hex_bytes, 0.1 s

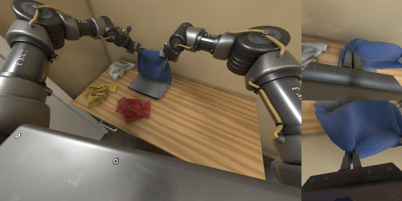R 105 409 617, 0 70 71, -98 -16 15, 8. L -82 409 705, 43 71 56, 85 -11 -52, 4. Base. Head 12 56. Camera 1444, 0 83 56, 100 0 0

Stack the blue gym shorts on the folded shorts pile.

89181B7D0800800800EF77787FE7D0800800800FFF800800800800800
